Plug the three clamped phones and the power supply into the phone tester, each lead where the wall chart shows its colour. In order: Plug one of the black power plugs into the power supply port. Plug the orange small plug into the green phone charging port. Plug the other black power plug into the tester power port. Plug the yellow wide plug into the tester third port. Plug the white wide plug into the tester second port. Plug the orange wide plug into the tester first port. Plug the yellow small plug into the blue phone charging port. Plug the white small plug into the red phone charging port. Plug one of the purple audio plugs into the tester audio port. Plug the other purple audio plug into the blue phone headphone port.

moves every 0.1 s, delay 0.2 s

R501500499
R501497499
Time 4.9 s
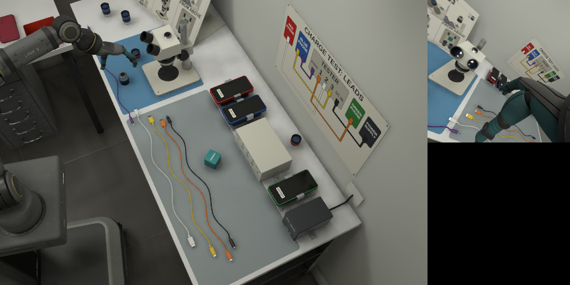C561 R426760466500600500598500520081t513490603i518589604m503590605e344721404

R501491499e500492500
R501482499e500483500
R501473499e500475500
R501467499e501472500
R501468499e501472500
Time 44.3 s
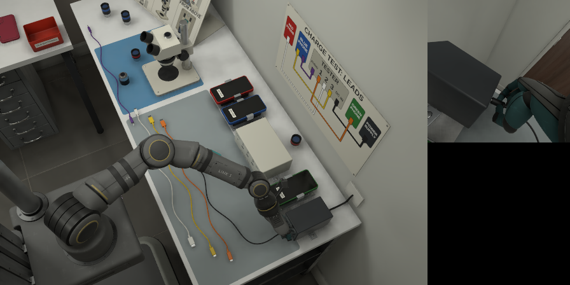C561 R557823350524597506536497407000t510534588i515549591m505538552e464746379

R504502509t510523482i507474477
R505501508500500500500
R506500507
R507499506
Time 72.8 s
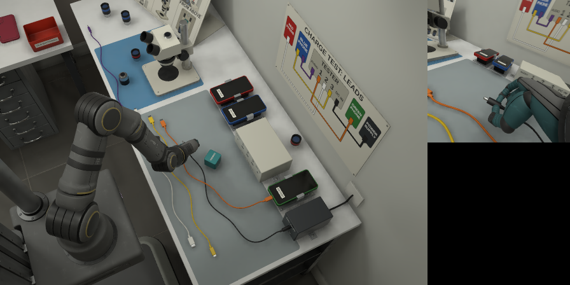C561 R479813421483590540590497544001t515529590i516547591m506538552e434701379

R505471484500524501500t501511494i502490494
R505482484500525501500t502513493i503488493
R505488485500525500500t502514493i503487492
R505494485500525500500t502515492i503486491
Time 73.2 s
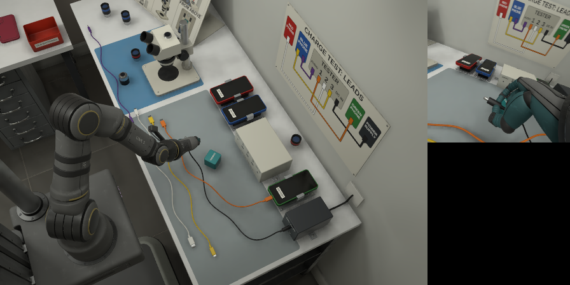C561 R481801416494590543598497520001t515529590i515547591m506538552e425693371

R505497485500525500500
R506499485500525500500
R506499485500525499500
R506499486500525499500
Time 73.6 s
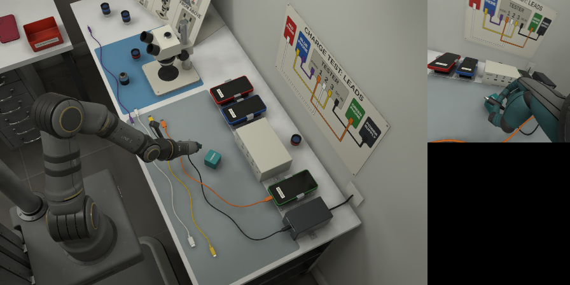C561 R483800411506590544600498491001t515529590i516547591m506538552e415694373

R506499486500525499500
R506499487500525500500
R506499487500525500500e439559519
R505498488500524499500e447564515
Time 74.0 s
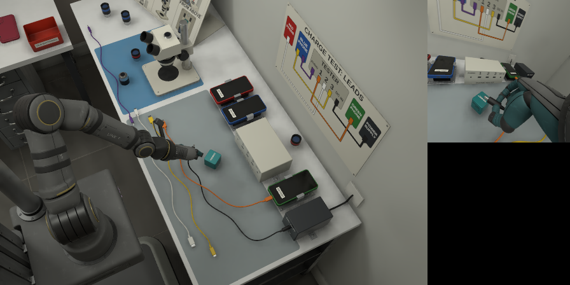C561 R485800405518590540593498463001t515529590i516547591m506538552e399703380

R506498487500525499500
R506500486500525499500
R506503485500525499500
R506507486500525500500
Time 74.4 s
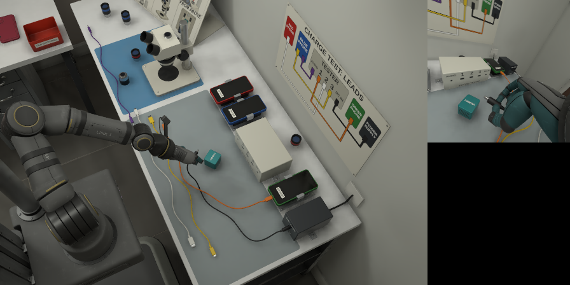C561 R487799401528590534579498439001t515529590i516547591m506538552e384723384

R507512486499525500500
R510521485499525500500t501510495i502490494
R516527484499524500500t500506497i501494496
R531525483500520500500t500507497i501493496
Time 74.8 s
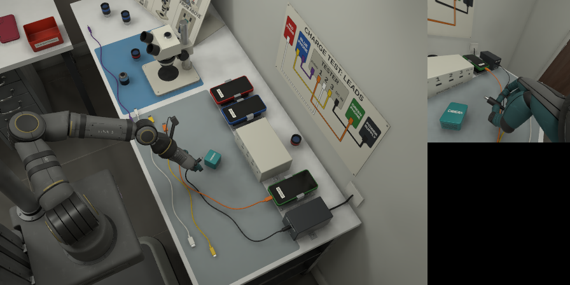C561 R489803397537590524559497419001t515529590i516547591m506538552e382737388

R548518483500514500500t500506497i501494497
R560512484500508500500
R563509488t501508496i502492496
R557513493t501510495i502491494
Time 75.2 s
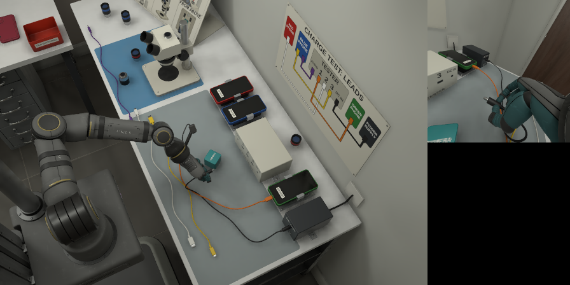C561 R502810391541590516542497410001t515529590i515547591m506538552e396745395

R548519499t501511494i502489493
R536523503t501513493i501488492e535521503
R526524505t501514492i502487491
R517519505i502486491
